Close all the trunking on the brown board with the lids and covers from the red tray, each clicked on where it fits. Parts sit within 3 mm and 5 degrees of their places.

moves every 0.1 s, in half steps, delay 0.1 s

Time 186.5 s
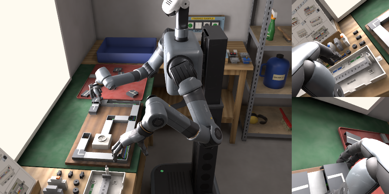C532 R415748629506600492437510577054t517512624i527583624m506583624r486543556e498718667 L476706464500600500600500500096t517513622i529394623m506393625r482393621e560713495

R503506497503500503500
R503506497506498506500
R501506496508498507500
R501508498508500507500
R501508498506500506500
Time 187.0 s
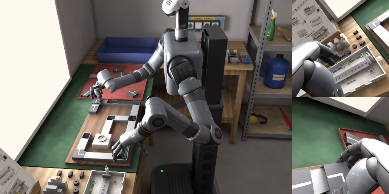C532 R415749628502600497436504577054t518513624i527583624m506583625r486543556e498719667 L476706464500600500600500500096t517513622i529394623m506393625r482393621e560713495

hold
R500502500
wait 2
Rt502526495i499486498m500486497
Rt500509499i500495500m500495499
R500500500t500499500i500501500m500501500
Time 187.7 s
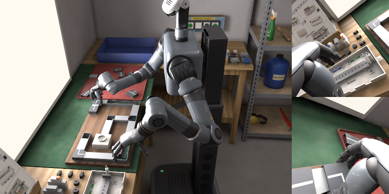C532 R415751628500600500436500577054t517512624i527583624m506583625r486543556e499719667 L476706464500600500600500500096t517513622i529394623m506393625r482393621e561713495

Rt500499500i500501500m500501500
Rt500499500i500502500m500502500
Rt500499500i500502500m500502500
Rt500494500i500505500m500505500r500499502
Rt500488500i501510500m500511500r500499505
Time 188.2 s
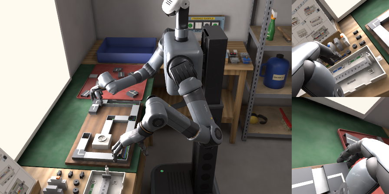C532 R415751628500600500436500577061t517509624i527587624m506586625r486543556e499719667 L476706464500600500600500500096t517513622i529394623m506393625r482393621e561713495

Rt500490500r500499505
Rt500496500i500503500m500504500r500499505
Rt500501500i500498500m500498500r500499505
R500494500i500497500m500496500r500499505
R500484500t500502500i500498500
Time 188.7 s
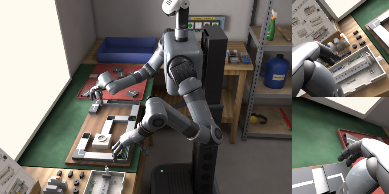C532 R415750628500600500436500577077t517500624i528593625m506594625r487541564e499719667 L476706464500600500600500500096t517513622i529394623m506393625r482393621e561713495

R500472500
R503466499
R512474489495500494500
R520484477489500488500
R524490470485502487500
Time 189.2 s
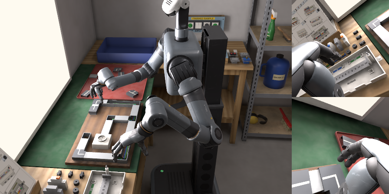C532 R416744627501600499436502577074t517502624i528592625m506592625r487541566e497718667 L476706464500600500600500500096t517513622i529394623m506393625r482393621e561713495

R524494472487500488500
R514508483492500493500
R506522495e505502504
R500530500
R500530500
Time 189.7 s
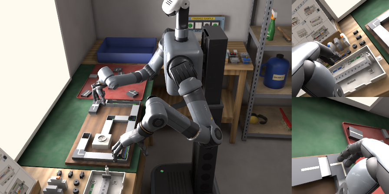C532 R421745621509599490437513577073t517502624i528592625m506591624r487541566e499720663 L476706464500600501600500500096t517513622i529394623m506393625r482393621e561713495

R501534498
R499536497m500502501
hold
Rm500502502
R498522499
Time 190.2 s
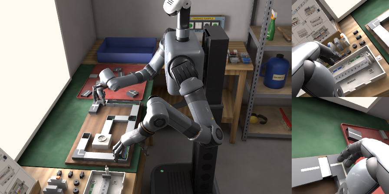C532 R421746621505600492437509577073t517502624i528591624m506591623r487541566e499720664 L477706464500600501600500500096t517513622i529394623m506393625r482393621e560713495

R498510499m500503502
R498498499i500500501m500503502
R498488499
R500488500
Rm500500499
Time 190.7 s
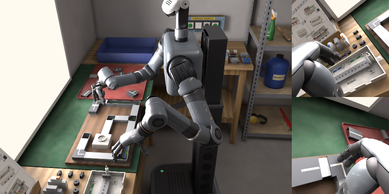C532 R421745621508599490437513577074t517502624i528592625m506593625r487541566e498720663 L476706464500600500600500500096t517513622i529394623m506393625r482393621e560713495

Rm500499499
hold
R499498502t500502500m500498500
R502488515t500503500i500501500
R504478533t500514500i500495500m500493499r500500498
